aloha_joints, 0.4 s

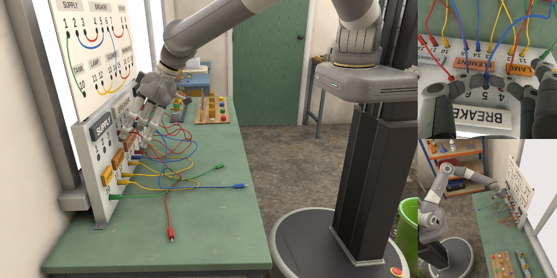R joints -54 60 -59 91 -103 -38 74, 782 137 182, 51 -9 -85, 6 100 -7, 5, tips 0 -17 160, 30 91 178, 0 11 161, -30 91 178. Torso joints 818. Camera 623 925 479, -5 -91 -41, -100 8 -4
[-0.940, 1.056, -1.038, 1.591, -1.790, -0.663, 1.289, 0.03, 0.000, -0.017, 0.160, 0.030, 0.091, 0.178, 0.000, 0.011, 0.161, -0.030, 0.091, 0.178, 0.818]

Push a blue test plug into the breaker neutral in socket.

[-0.920, 1.073, -1.029, 1.561, -1.785, -0.663, 1.293, 0.00, 0.000, -0.005, 0.152, 0.030, 0.092, 0.177, 0.000, -0.006, 0.150, -0.030, 0.093, 0.177, 0.818]
